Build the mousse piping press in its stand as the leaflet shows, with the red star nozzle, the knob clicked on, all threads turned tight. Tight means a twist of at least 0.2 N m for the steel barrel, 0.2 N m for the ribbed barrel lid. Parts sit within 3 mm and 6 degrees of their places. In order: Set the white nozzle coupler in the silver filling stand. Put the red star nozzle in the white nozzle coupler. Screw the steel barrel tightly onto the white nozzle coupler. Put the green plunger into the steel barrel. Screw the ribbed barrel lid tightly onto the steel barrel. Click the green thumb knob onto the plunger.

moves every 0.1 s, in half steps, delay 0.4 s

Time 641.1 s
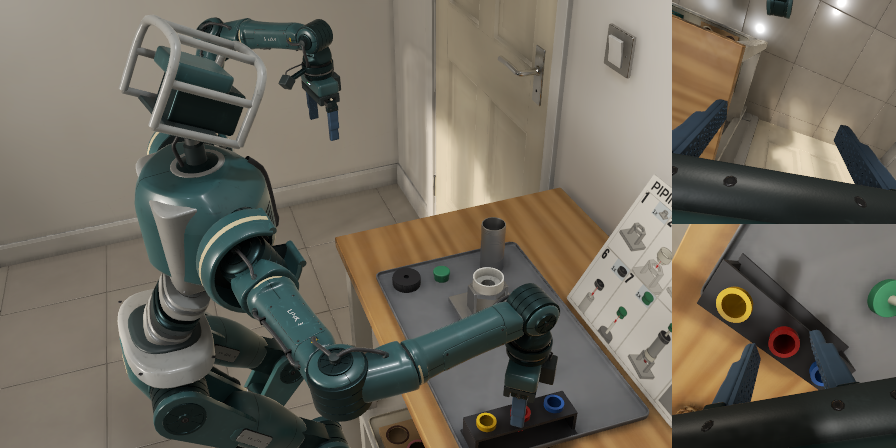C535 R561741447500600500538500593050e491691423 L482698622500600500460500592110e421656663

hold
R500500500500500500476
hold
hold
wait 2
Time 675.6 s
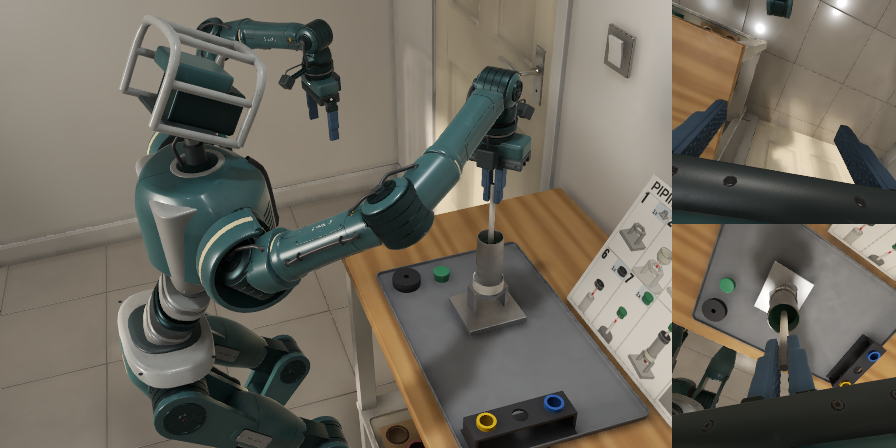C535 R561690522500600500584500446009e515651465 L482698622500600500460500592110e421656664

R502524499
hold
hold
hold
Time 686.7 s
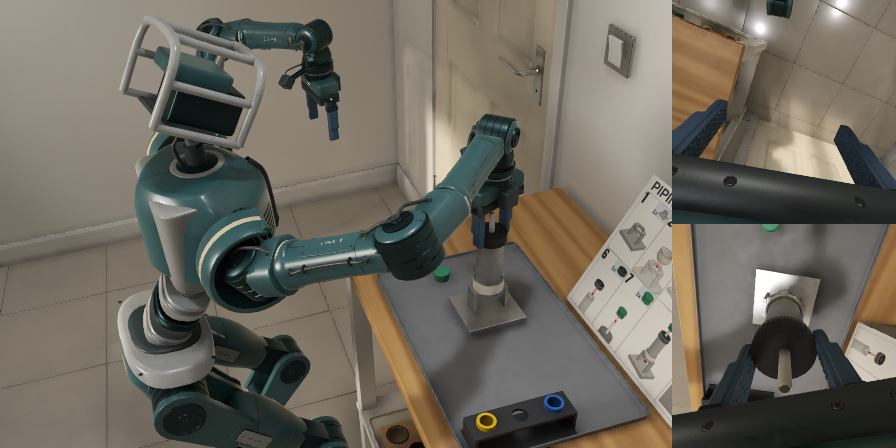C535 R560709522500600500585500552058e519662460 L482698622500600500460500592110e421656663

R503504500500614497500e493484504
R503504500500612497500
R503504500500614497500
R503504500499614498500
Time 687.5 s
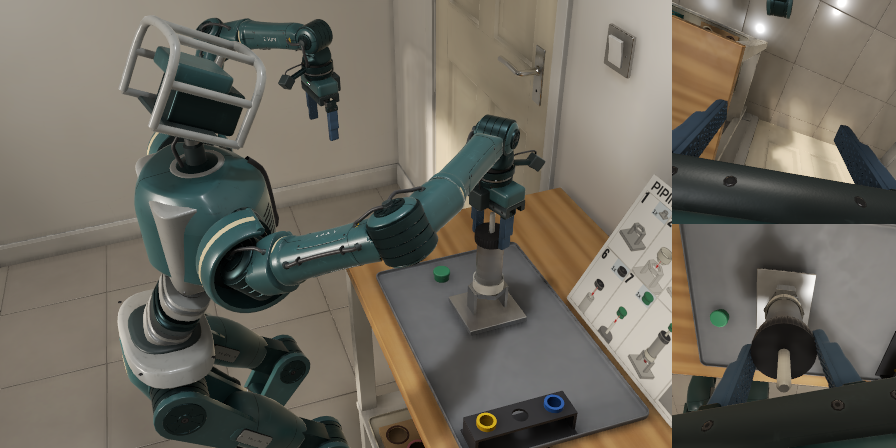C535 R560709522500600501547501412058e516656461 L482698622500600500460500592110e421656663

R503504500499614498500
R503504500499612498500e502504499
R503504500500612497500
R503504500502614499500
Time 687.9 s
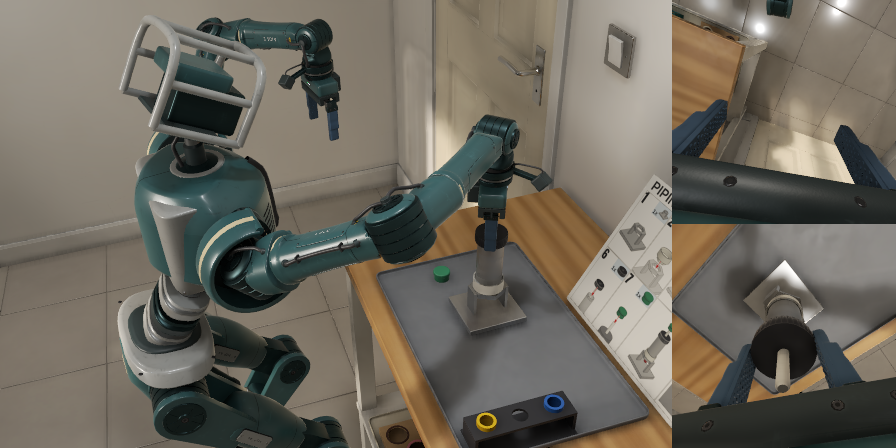C535 R560710522500600500468500405058e516656462 L482698622500600500460500592110e421656663

R503502500500606497500
R503502500500568497500
R503502500502528499500
hold
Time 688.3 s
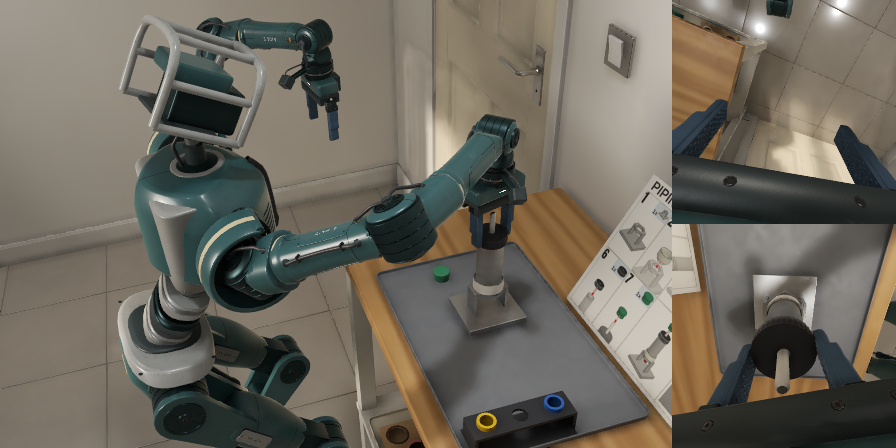C535 R560710522500600500409500458058e516655462 L482698622500600500460500592110e421656664

hold
R503502500500500497512
hold
hold
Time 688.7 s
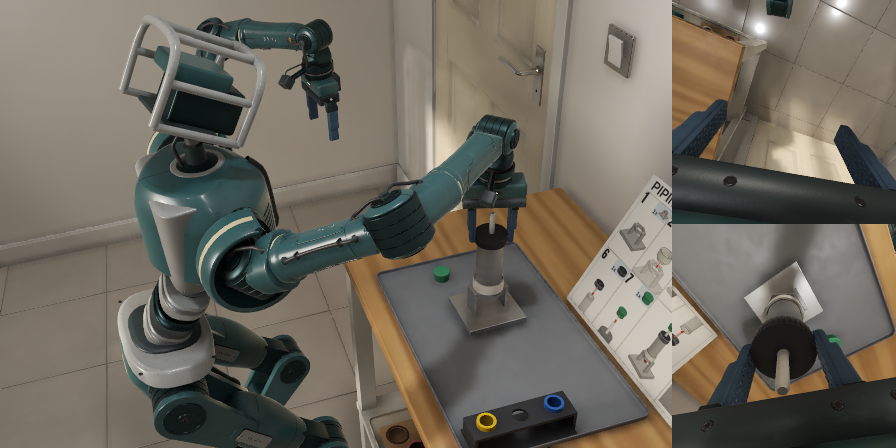C535 R560710523499600500400499508058e515654462 L482698622500600500460500592110e421656664

hold
hold
hold
R500500500500492500500
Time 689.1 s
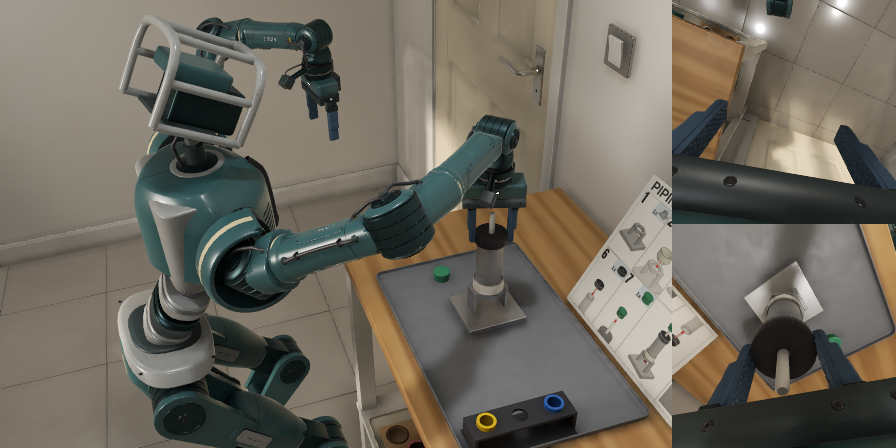C535 R560710523500600500400500508058e515654462 L482698622500600500460500592110e421656664

R500500500500454500500
R500500500500412500500
R500500500498390501500
R500500500498386501500
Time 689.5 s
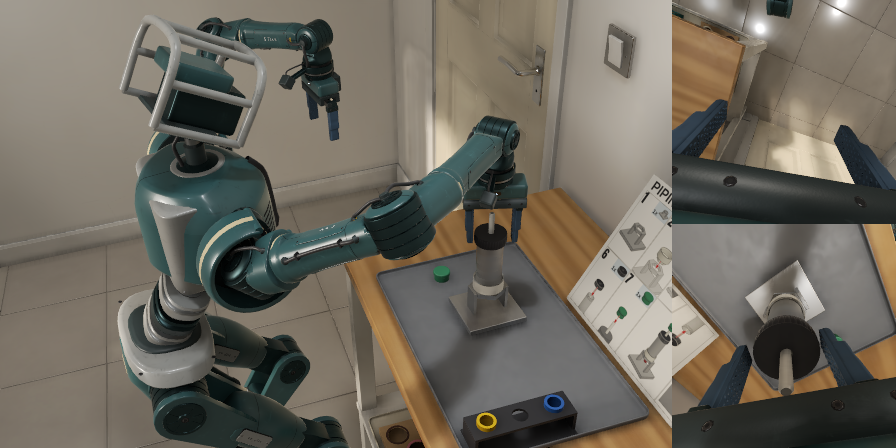C535 R561710523500600500400500507070e515654462 L482698622500600500460500592110e421656664

R500500500501386502500
R499500498501386502500e505510496
R500500500500386500500
R498500501500386500500
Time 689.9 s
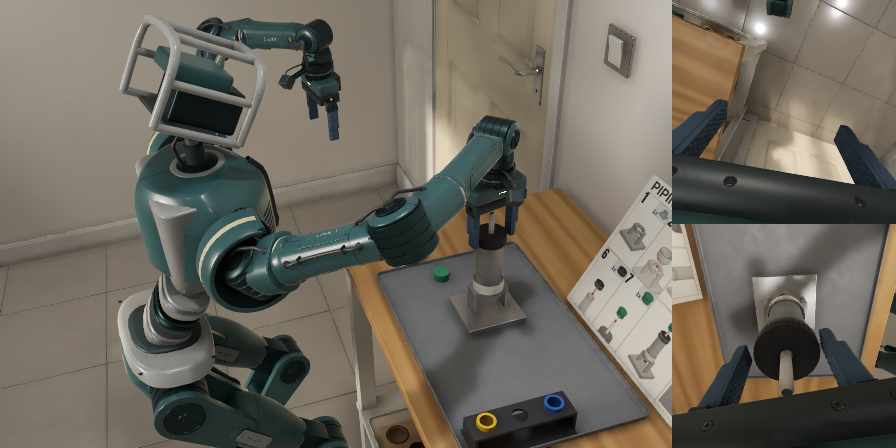C535 R561710522500600500415500447070e517657461 L482698622500600500460500592110e421656663

R498502501498386501500
R500500500498386501500
R500500500500384500500e502508499
R500500500501384502500
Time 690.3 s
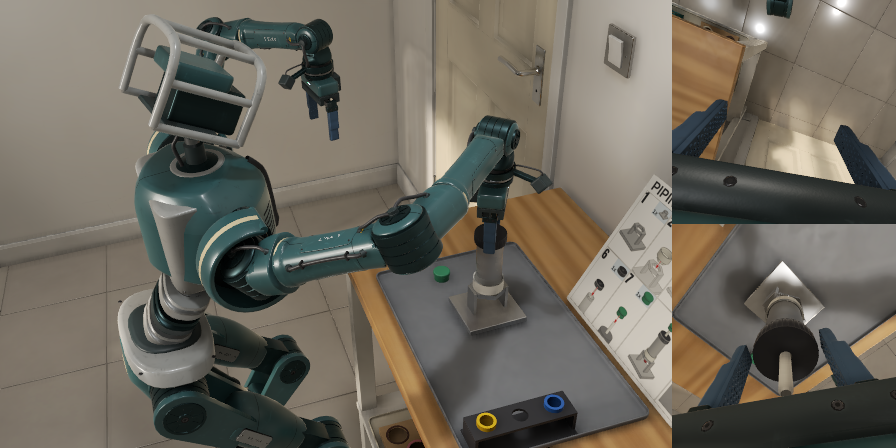C535 R561710522500600500482500402070e518659461 L482698622500600500460500592110e421655664

R500500500501386502500
R500500500501386502500
R500500500500386500500e503504500
R500500500500386500500
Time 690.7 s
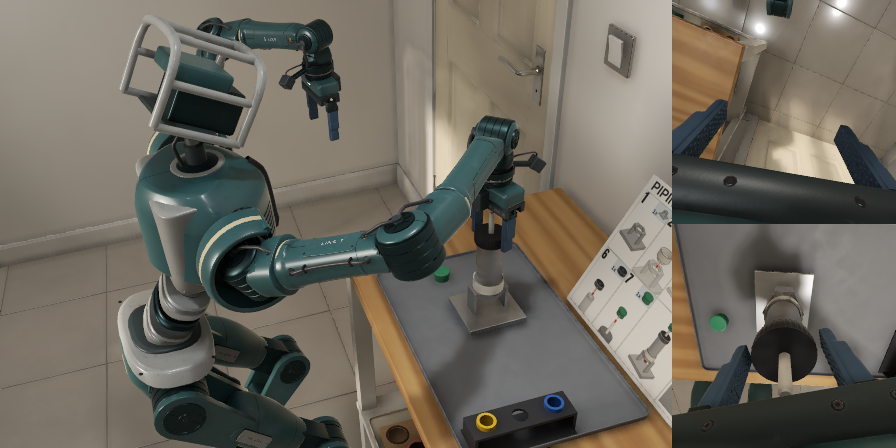C535 R560710522500600500561500421070e519662460 L482698622500600500460500592110e421656664

R498500501498386501500
R500500500498394501500
R500500500500432500500
R500500500501474502500
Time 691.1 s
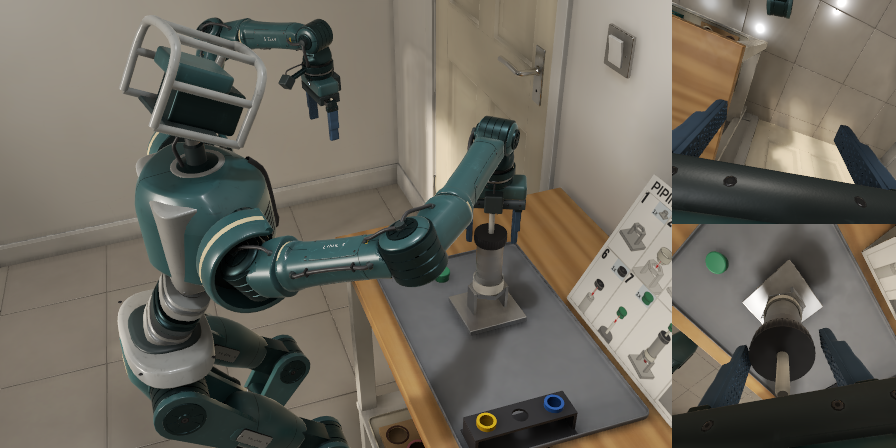C535 R561710522500600500600500491070e520665460 L482698622500600500460500592110e421656663

hold
hold
R500500500500500500482
hold
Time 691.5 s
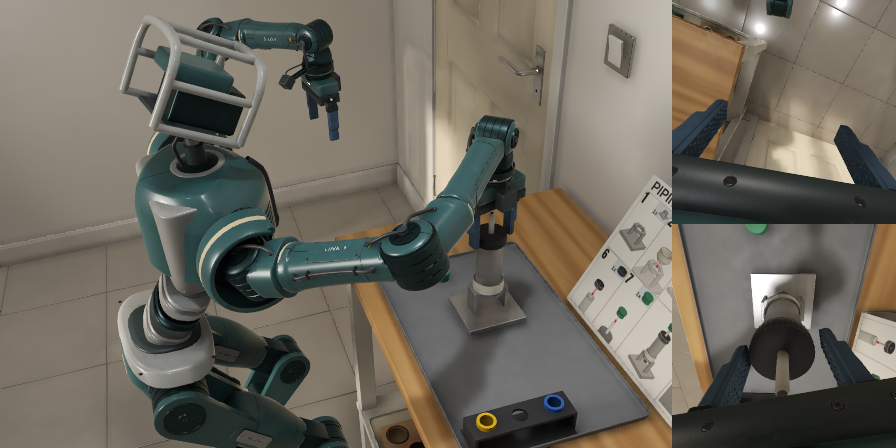C535 R560710522501600500586500550070e521667460 L482698622500600500460500592110e421656663

hold
hold
R500500500500508500500
R500500500499548498500
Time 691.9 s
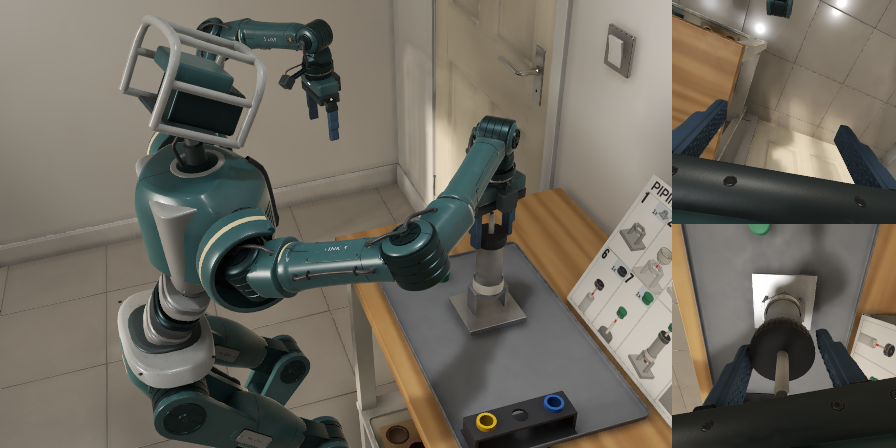C535 R560710522500600500586500551060e521667460 L482698622500600500460500592110e421656663

R500500500499588498500e494488500
R500502500499610498500
R502502499500614497500
R502502499500616497500
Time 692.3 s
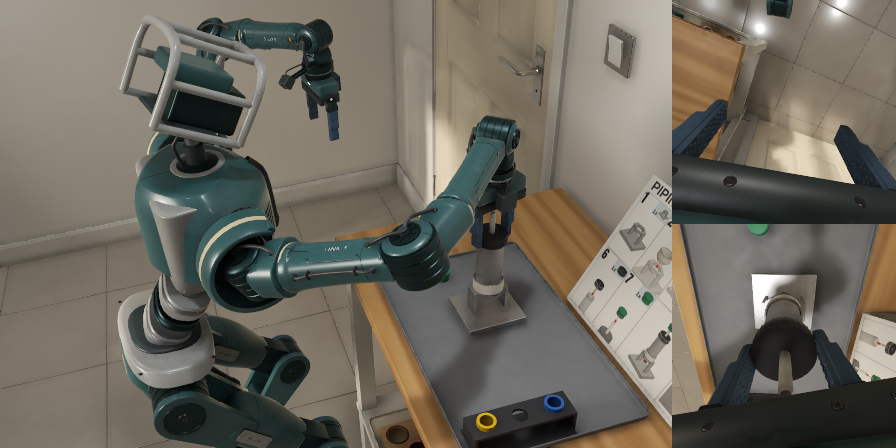C535 R560710522500600500589500546058e521667460 L482698622500600500460500592110e421656663

R502502499502614499500e494486500
R503502500499614498500
R501502502499614498500
R503502500500616497500
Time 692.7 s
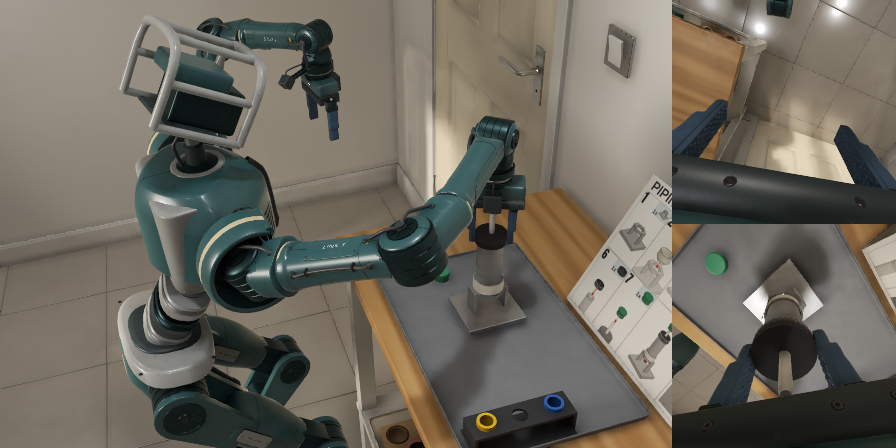C535 R560710522500600500595500469058e520665460 L482698622500600500460500592110e421656663

R502502499500616497500e494486500
R502502499500614497500
R503502500499614498500
R503502500499614498500
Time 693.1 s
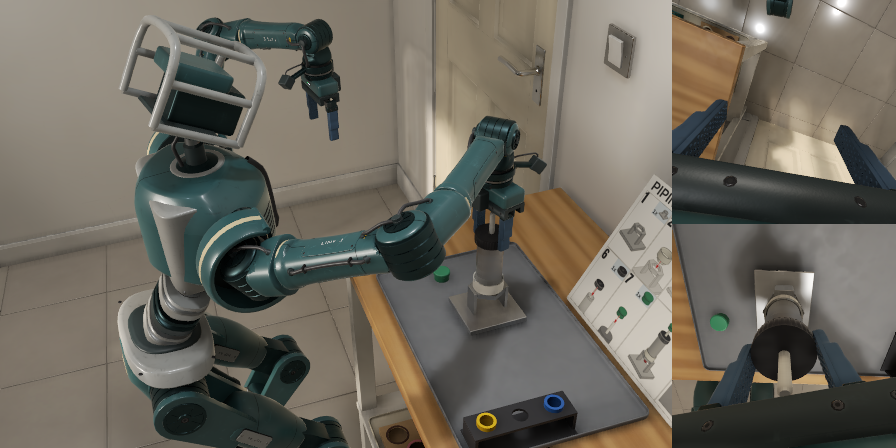C535 R560710522499600500541500409058e519663461 L482698622500600500460500592110e421656663

R503502500500616497500e493484504
R502502499500614497500
R503502500500614497500
R503502500500616497500
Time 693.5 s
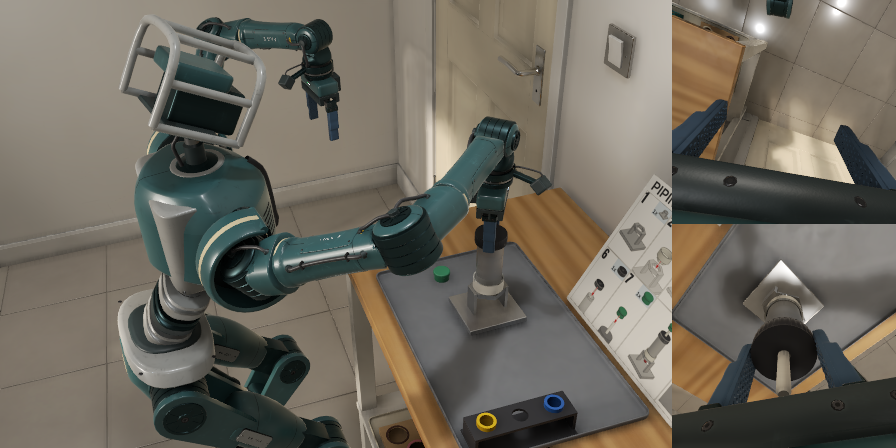C535 R560710522499600500460500408058e518660461 L482698622500600500460500592110e421656664

R503502500500608497500e493482504
R503502500500568497500
R503502500500526497500
hold
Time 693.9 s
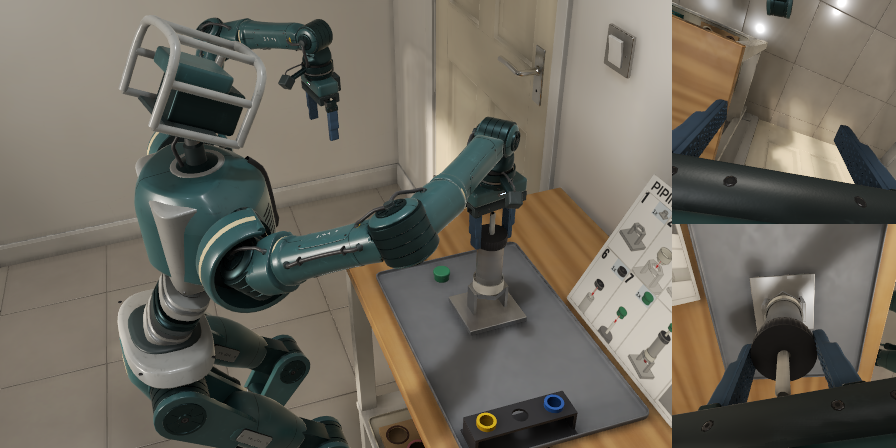C535 R560711522499600500405499468058e517657461 L482698622500600500460500592110e421656663

hold
R503502500500500497512
hold
hold
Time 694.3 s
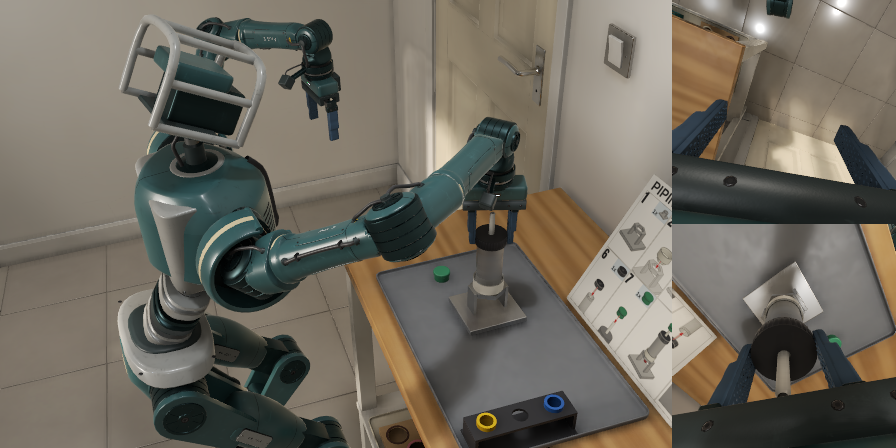C535 R560711522499600500400499508058e516655462 L482698622500600500460500592110e421656664

hold
R500498500500492500500
R500500500500452500500
R500500500498412501500
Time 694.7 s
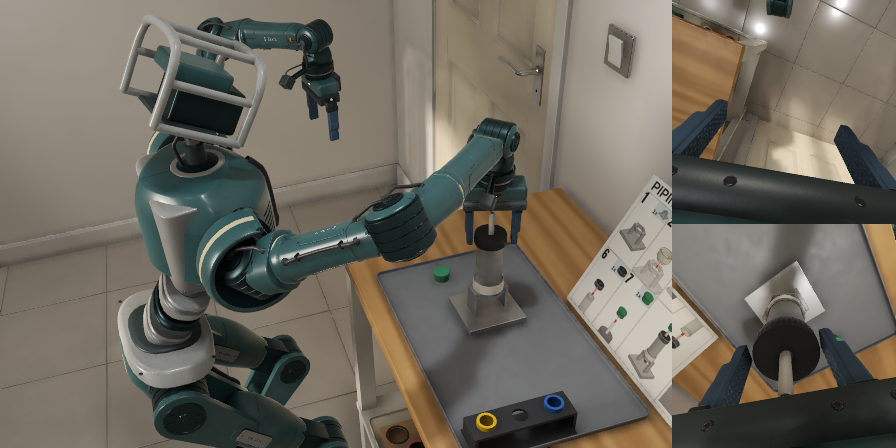C535 R560711522500600500400500509070e516655462 L482698622500600500460500592110e421656664

R500500500498390501500
R500500500500386500500
R500502500501386502500e503512495
R500502500500386503500
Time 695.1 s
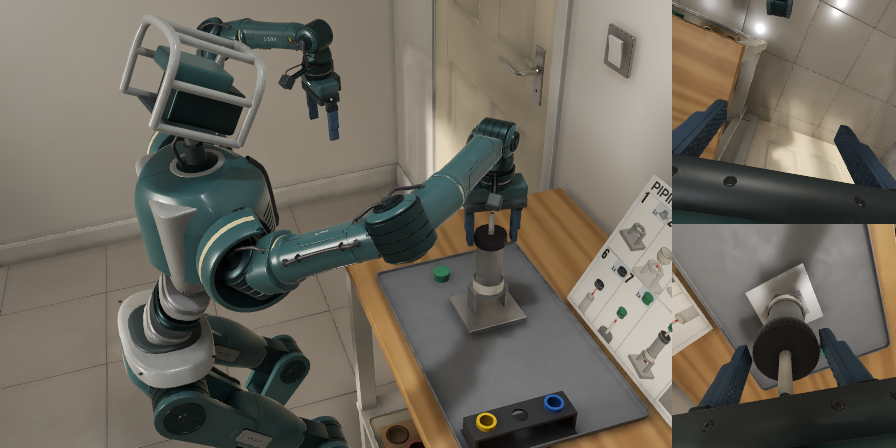C535 R560711522500600500401500486070e516655461 L482698622500600500460500592110e421656664

R501500502498388501500
R500500500500388500500
R500500500500386500500e503510497
R498502501500386500500
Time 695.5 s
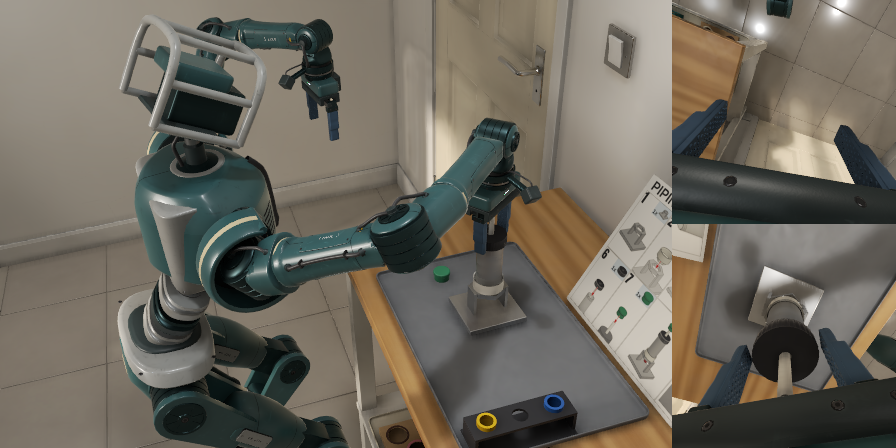C535 R560711522500600500443500418070e517659461 L482698622500600500460500592110e421656664

R500500500501386502500
R500500500500386503500
R500500500500386500500e503506500
R498500501500386500500
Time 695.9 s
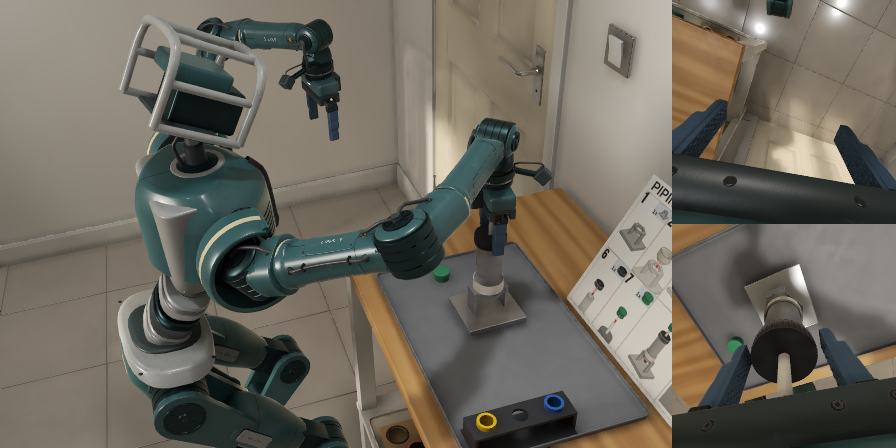C535 R561711522500600500522500402070e519662460 L482698622500600500460500592110e421656664

R500500500501386502500
R502500499500388503500
R500500500500386500500e503506500
R498500501500386500500
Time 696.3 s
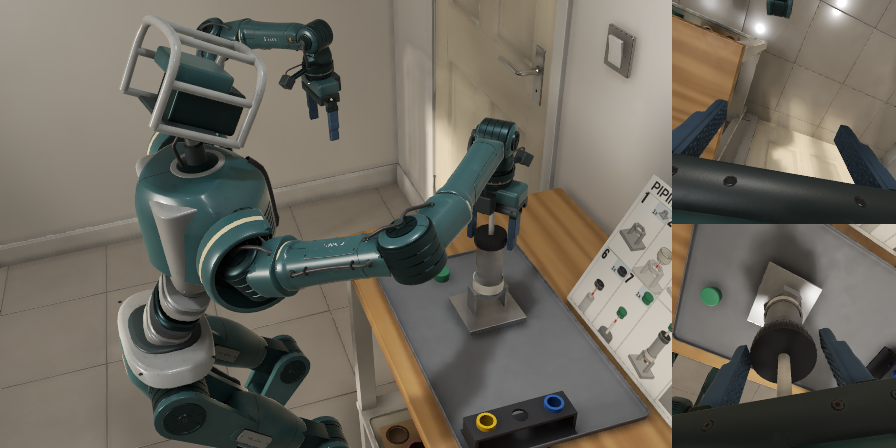C535 R560711522500600500587500450070e520664460 L482698622500600500460500592110e421656663

R500500500500386500500
R500500500500394503500
R500500500500432503500
hold
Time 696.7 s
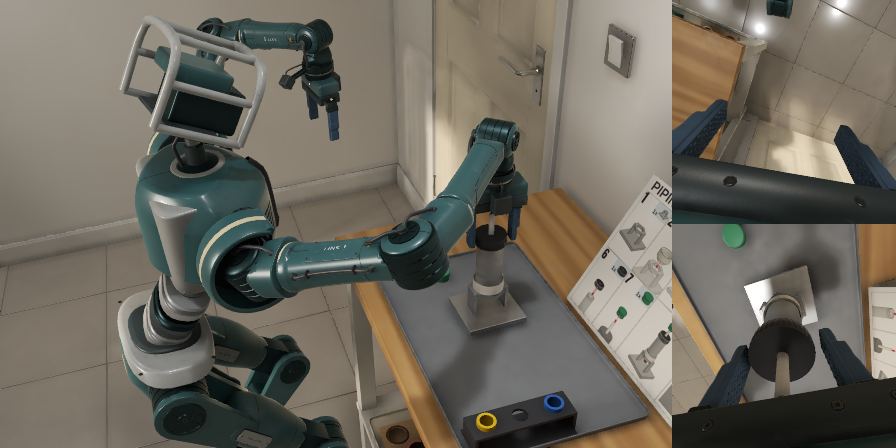C535 R560711522500600500595500530070e520666460 L482698622500600500460500592110e421656663

hold
hold
R500502500500500500483
hold
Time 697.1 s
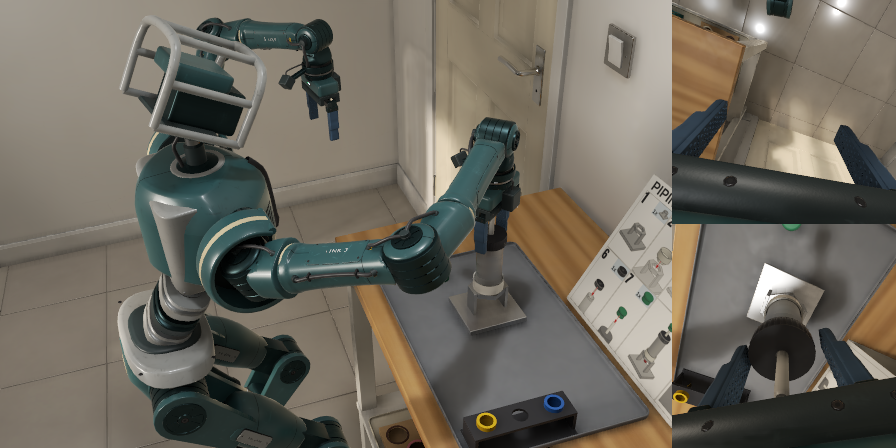C535 R561711522500600500561500579070e521668460 L482698622500600500460500592110e421656663

R500500500
hold
hold
R500500500500500500494
R500500500500524500500
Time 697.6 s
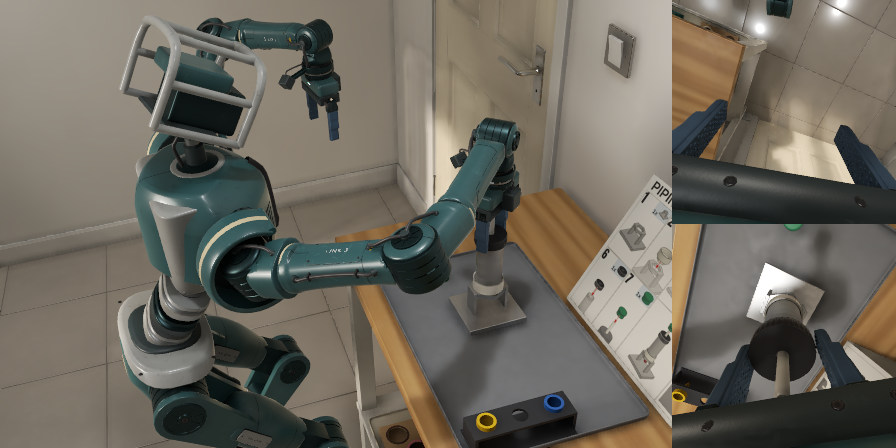C535 R561711522500600500561500580059e521668460 L482698622500600500460500592110e421656663

R500500500500566497500e496488498
R500500500500596497500
R500500500500606497500
R501500502500606500500
R501500502499608498500e496488501
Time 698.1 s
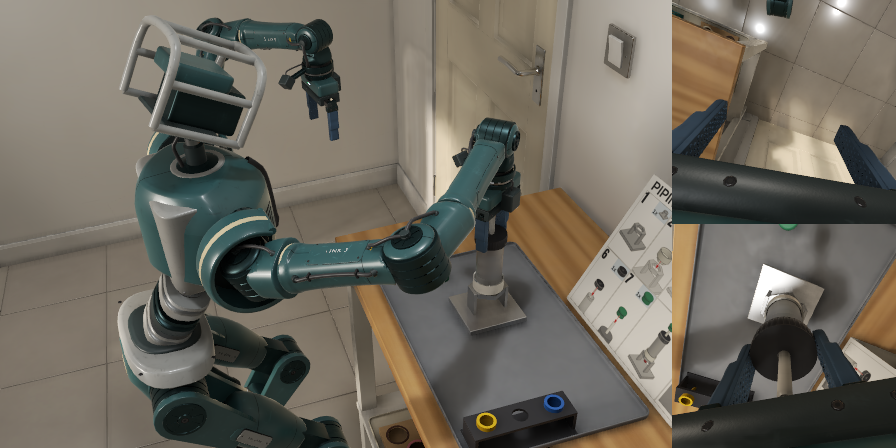C535 R561711522500600500570500571058e521668460 L482698622500600500460500592110e421656663

R501500502500608497500
R502500499500608497500
R502502499500608497500
R502502499500606497500e493484501
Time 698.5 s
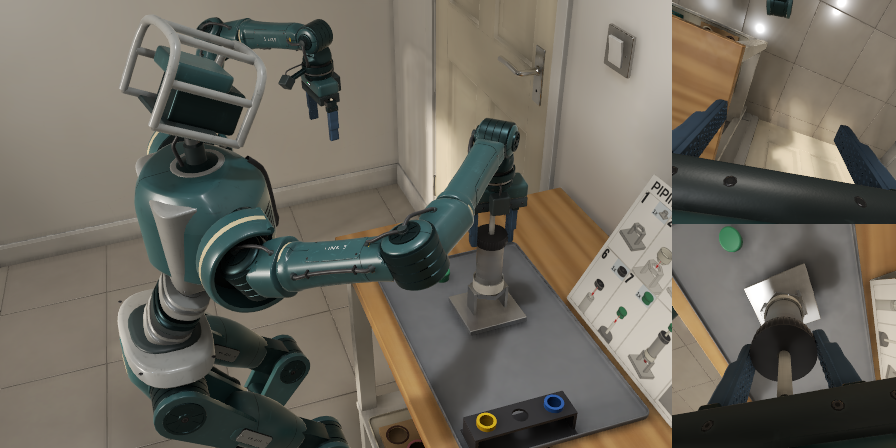C535 R560711522499600500600501503058e521666460 L482698622500600500460500592110e421656664

R503502500499606498500
R503500500499608498500
R502502499499608498500
R502502499500608497500
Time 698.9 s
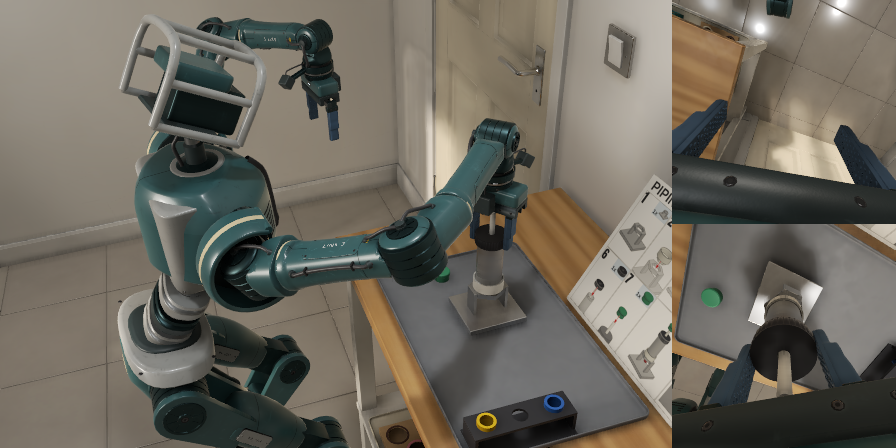C535 R560711522500600500573500432058e520665460 L482698622500600500460500592110e421656664

R502502499499608498500
R503502500499608498500e493482504
R501502502499608498500
R500502500500608497500
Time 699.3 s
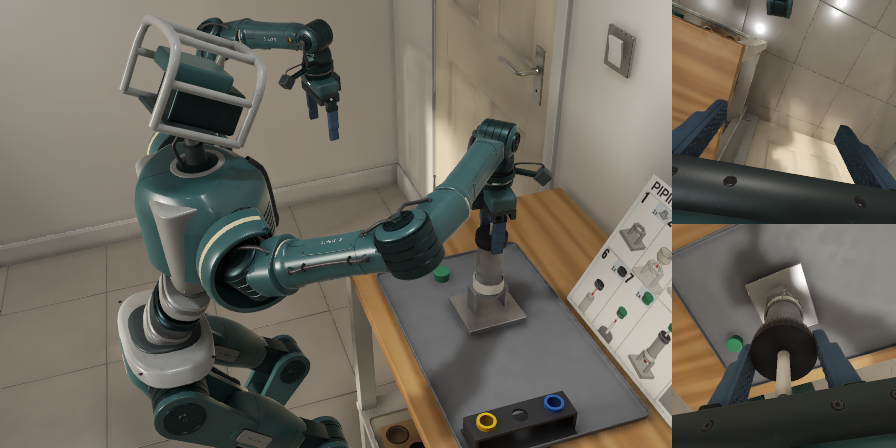C535 R560711522500600500504500400058e519662460 L482698622500600500460500592110e421656663

R502502499500608497500
R503500500500608497500
R503500500502586499500
R501500502502548499500
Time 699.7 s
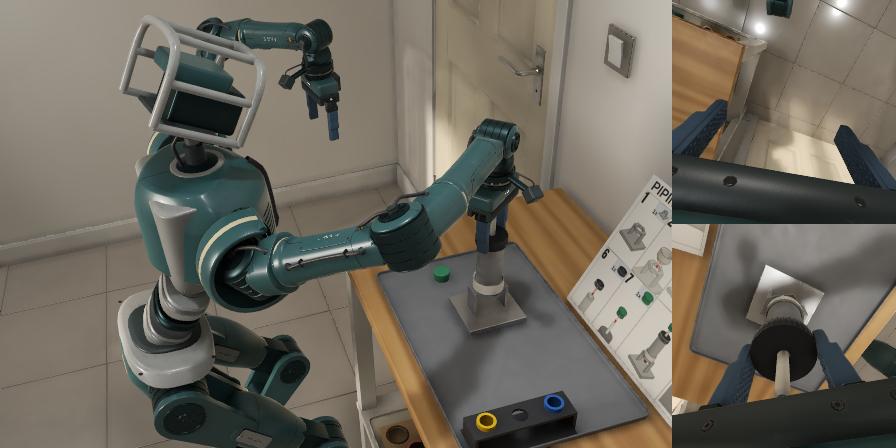C535 R560712522500600499432499426058e518659461 L482698622500600500460500592110e421656663

hold
hold
hold
R502500499500504500514
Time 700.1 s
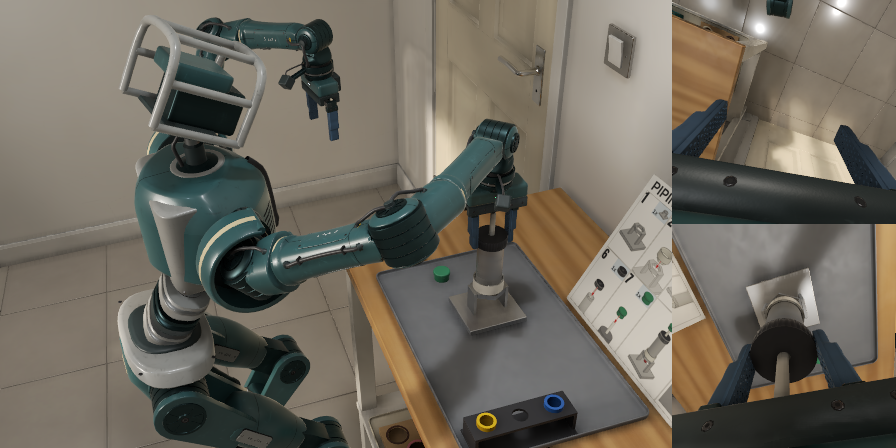C535 R560712522500600500402500482058e517657461 L482698622500600500460500592110e421656663

hold
hold
hold
R498486501500492500500
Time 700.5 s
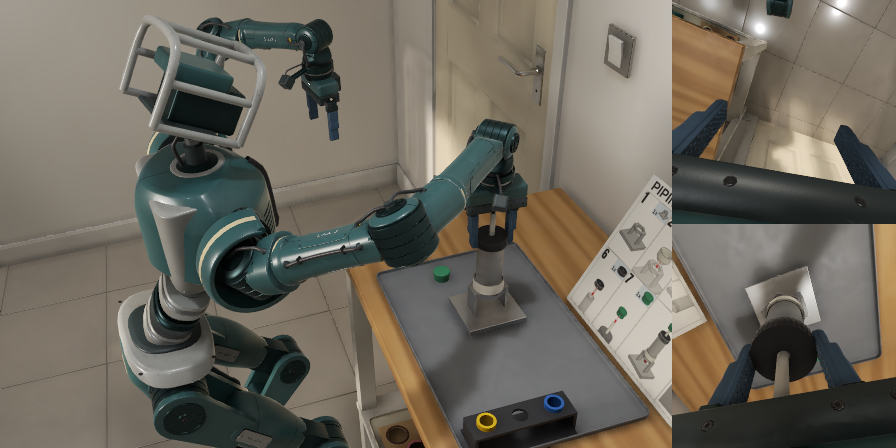C535 R560712522500600500401500483058e517657461 L482698622500600500460500592110e421656663

R498464501500474500500e494484505
R498440501500460500500
R498426501500454500500
R498428501500454500500
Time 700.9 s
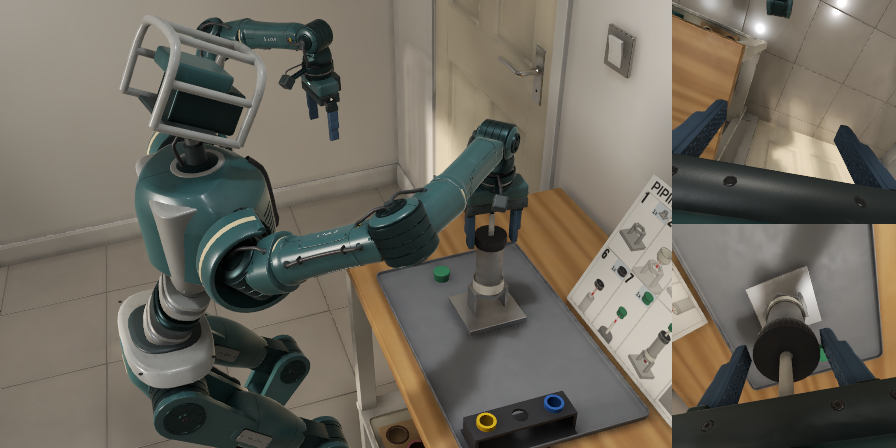C535 R560712522500600500401500484072e517657461 L482698622500600500460500592110e421656663

R498444501500454500500
R493470511500454500500
R485498523500456500500
R476526539500456500500
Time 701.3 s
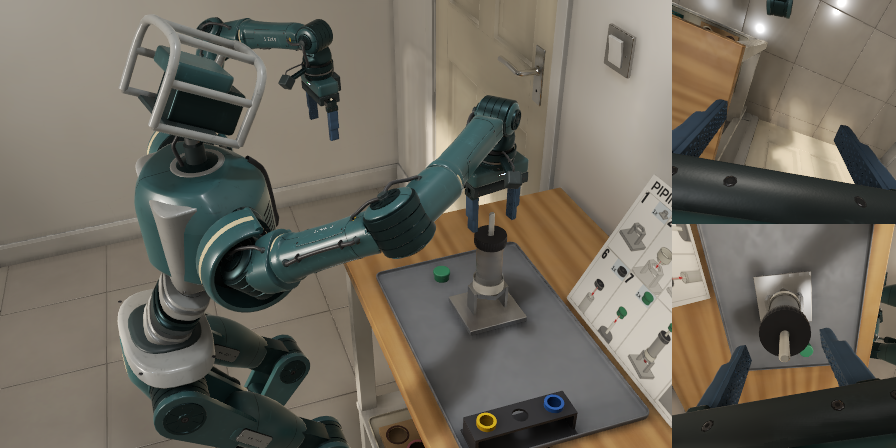C535 R560699522500600500410500457072e515654463 L482698622500600500460500592110e421656664

R469550550500456500500
R464566557498454501500
R461574562498456501500e516514525
R461578562500456500500e518514530
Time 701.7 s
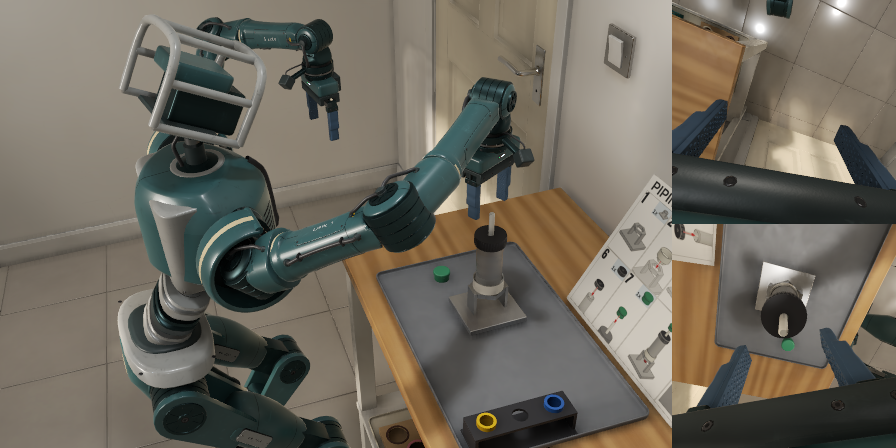C535 R558694526500600500429500430072e515652465 L482698622500600500460500592110e421656664

R463582558500456500500e519518531
R468586551500454500500
R472592545500454500500
R477594535500456500500
